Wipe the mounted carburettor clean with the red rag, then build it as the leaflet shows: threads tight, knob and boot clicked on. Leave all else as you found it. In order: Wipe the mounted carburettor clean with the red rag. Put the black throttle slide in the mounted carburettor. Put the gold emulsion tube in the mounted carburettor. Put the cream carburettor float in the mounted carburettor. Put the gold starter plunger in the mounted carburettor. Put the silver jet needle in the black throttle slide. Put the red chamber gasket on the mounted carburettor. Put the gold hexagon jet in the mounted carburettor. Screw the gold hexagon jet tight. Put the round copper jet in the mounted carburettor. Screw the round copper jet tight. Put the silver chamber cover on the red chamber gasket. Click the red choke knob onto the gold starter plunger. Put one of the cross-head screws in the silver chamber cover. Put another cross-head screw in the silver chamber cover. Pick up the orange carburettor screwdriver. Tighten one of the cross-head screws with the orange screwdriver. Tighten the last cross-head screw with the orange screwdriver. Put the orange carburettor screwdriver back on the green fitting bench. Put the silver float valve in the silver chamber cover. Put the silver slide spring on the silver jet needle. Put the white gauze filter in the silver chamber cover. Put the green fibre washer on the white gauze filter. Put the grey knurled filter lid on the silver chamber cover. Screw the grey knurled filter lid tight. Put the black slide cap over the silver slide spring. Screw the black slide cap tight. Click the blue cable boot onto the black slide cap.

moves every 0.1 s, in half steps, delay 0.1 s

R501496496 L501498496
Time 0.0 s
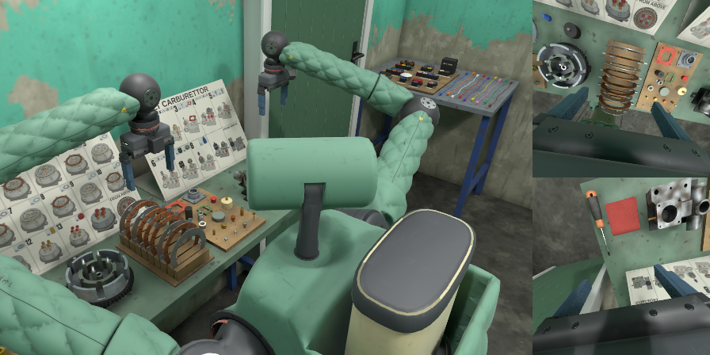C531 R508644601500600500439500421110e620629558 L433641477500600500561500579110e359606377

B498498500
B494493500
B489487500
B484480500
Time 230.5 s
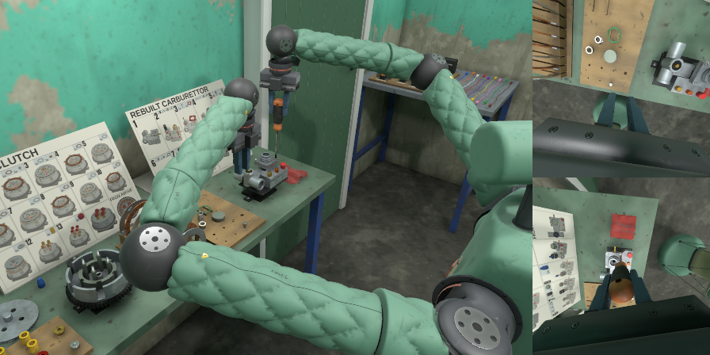C531 R512632562500600500585501447031e633602588 L487653511500600500561500579021e458626391

R499508494500616500500e494480489
R499508494498616500500e494480489
R497508494498614500500e492478487
R497508494500614500500e492478487
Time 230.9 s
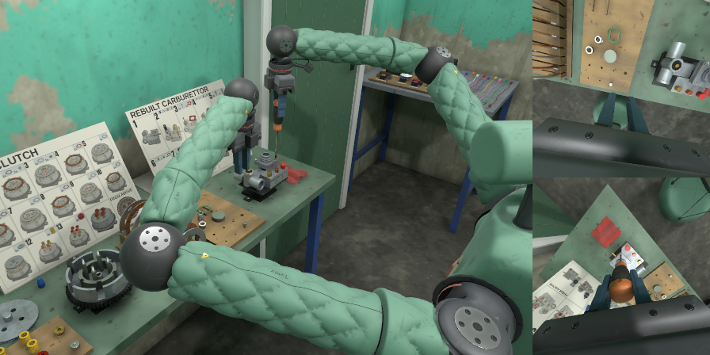C531 R512632561500600500516500401031e635595585 L487653511500600500561500579021e458627391

R497508496500616500500e491478485
R497508496498616500500e491476485
R497508496498614500500e491476483
R497508496500616500500e489474482
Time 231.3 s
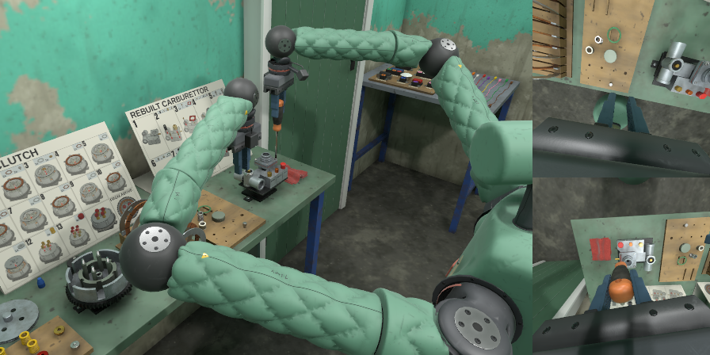C531 R511632561500600500436500423031e636588581 L487653511500600500561500579021e458626391

R498508498500614500500e489476482
R496508501498614500500e488474480
R496508501498616500500e488472478
R498508500500618500500e488468476
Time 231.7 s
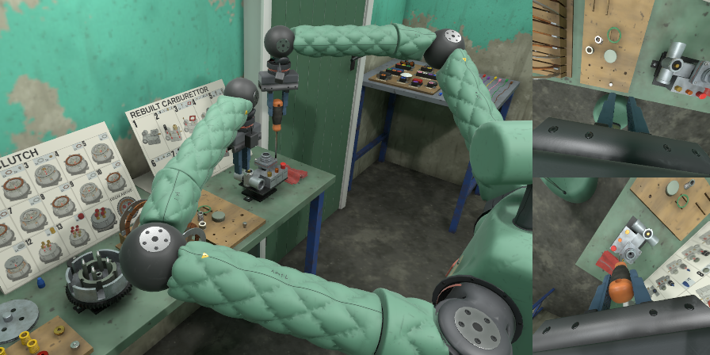C531 R510632561500600500400500498031e636580576 L487653511500600500561500579021e458627391

R500508500500618500500e487468474
R500508502500622500500e487466472
R500504500500604500500e485470472
R500496500500554500500
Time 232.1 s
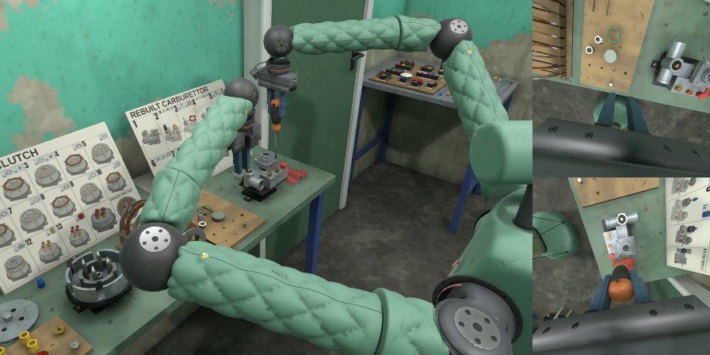C531 R510632562500600500433500575031e637572570 L487653511500600500561500579021e458626391

R502490498500500500500
R501488496500440500500
R503492493500398500500e481542530
R505496495500384500500e481546532
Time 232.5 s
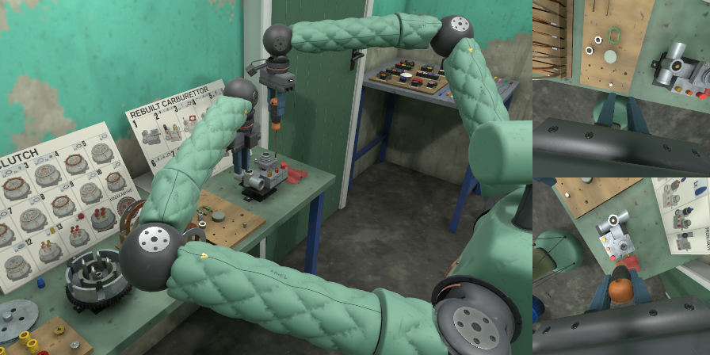C531 R510631562500600500422500563031e637575573 L486653511500600500561500579021e458626391

R505496495500382500500
R503496495500384500500e481546528
R503498495500386500500
R505496495500388500500e481542522
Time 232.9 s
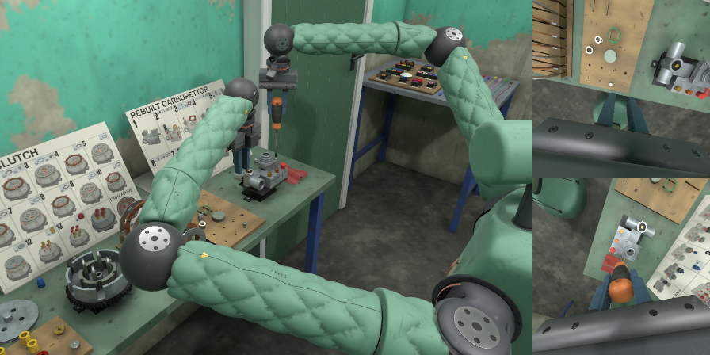C531 R510631561500600500402500480031e636584579 L487653511500600500561500579021e458626391

R506498497500388500500
R506496497500386500500e481540520
R504498499500388500500
R504496499502388500500e479538518
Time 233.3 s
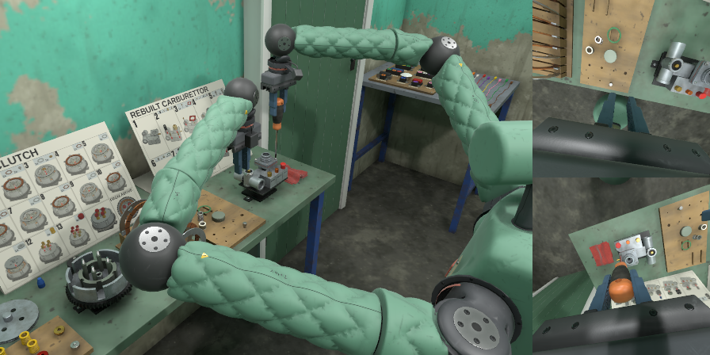C531 R511631561500600500451500413031e636592583 L487653511500600500561500579021e458626391

R502498500500386500500e480536516
R502498500500388500500
R502498500500388500500e480538514
R502496502500388500500
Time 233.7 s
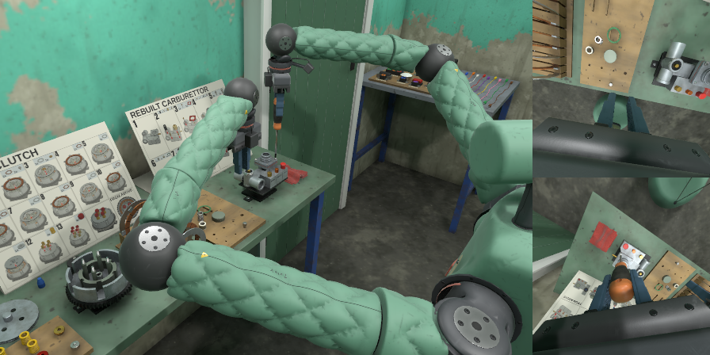C531 R512631562500600500532500405031e634599587 L487653511500600500561500579021e458626391

R500496500500384500500e477534510
R500498500502386500500
R500496500502386500500e477532508
R498496500500388500500
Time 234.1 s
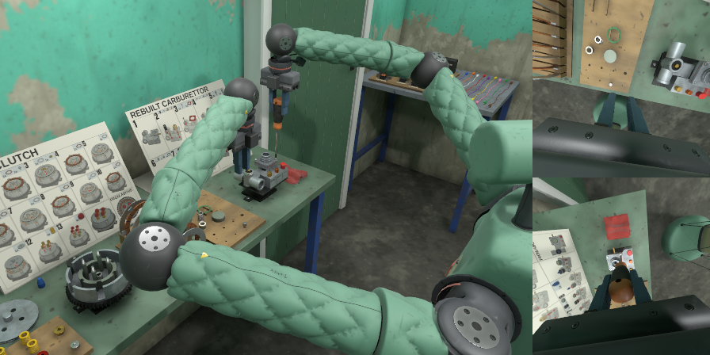C531 R512631562500600500592500462031e632605589 L487653511500600500561500579021e458626391

R498496498500388500500e477530506
R497498496500392500500
R497496496500388500500e476526504
R498496498500404500500
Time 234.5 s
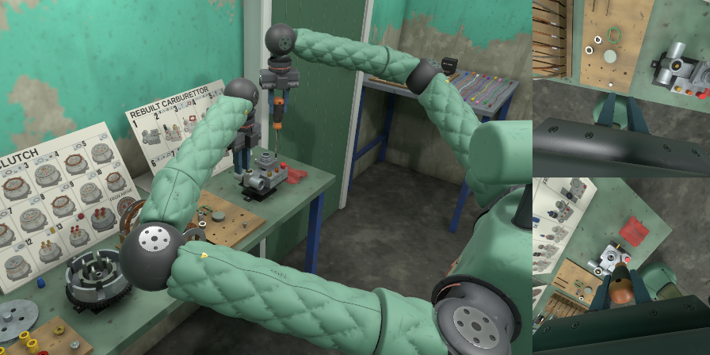C531 R511631563500600500591500542031e630610590 L487653511500600500561500579021e458626391

R500496498500446500500
hold
R501496496
R501496496
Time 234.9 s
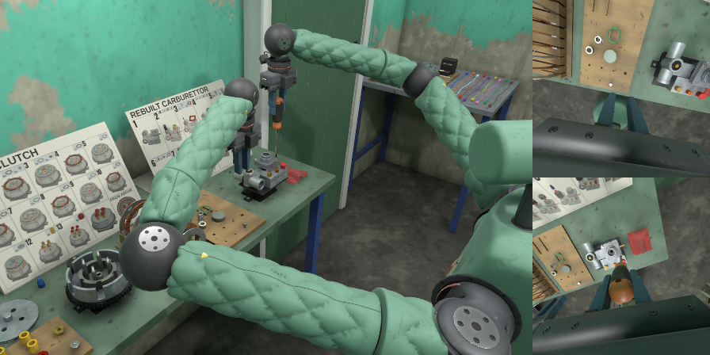C531 R511631563500600500571500570031e629612591 L487653511500600500561500579021e458626391

hold
hold
R500504498
R500514498500502500500
R502512498500536500500e496504501
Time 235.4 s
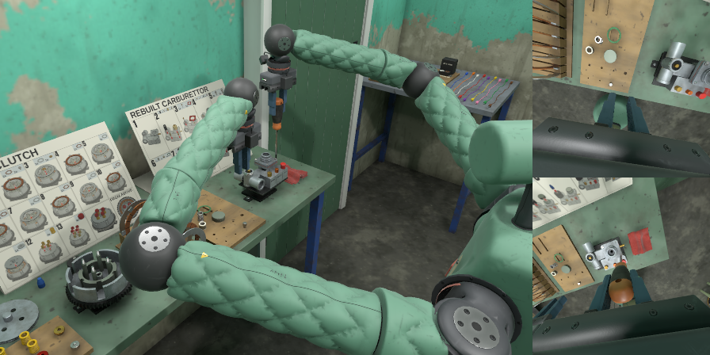C531 R511632563500600500571500570031e629612591 L487653511500600500561500579021e458626391

R504508497500580500500e499490496
R504508497500604500500e499488494
R503508495500608498500e497488494
R503508495500608498500e497486494
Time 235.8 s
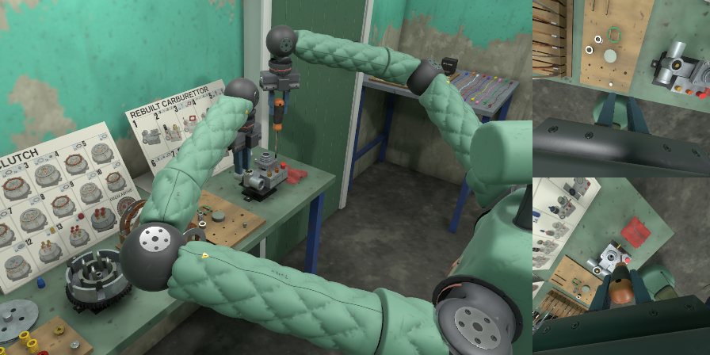C531 R512632563499600500600501509031e631608590 L487653511500600500561500579021e458627391

R503508495500610498500e497484492
R503508495498610498500e497486492
R501508494498610500500e494484491
R501508494500608498500e492484491
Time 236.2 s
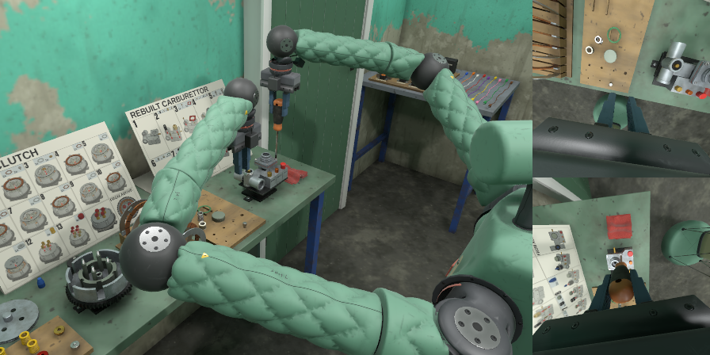C531 R512632562499600500574501433031e634602588 L487653511500600500561500579021e458627391

R499508492500610498500e490482490
R499508492498610500500e494480489
R499508494498612500500e494480489
R500496498500504500500
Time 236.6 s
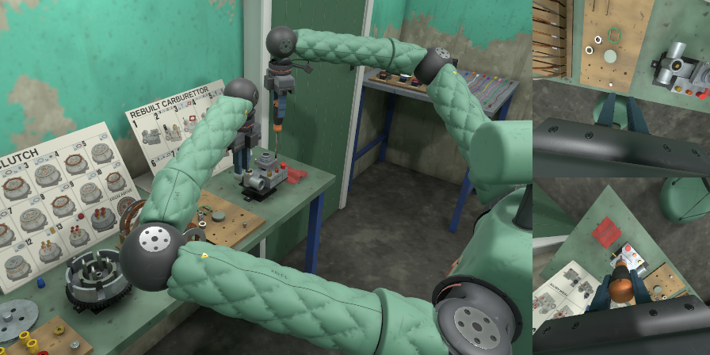C531 R512632561500600501537501407031e634599587 L486653511500600500561500579021e458627391

hold
R502496498
hold
hold
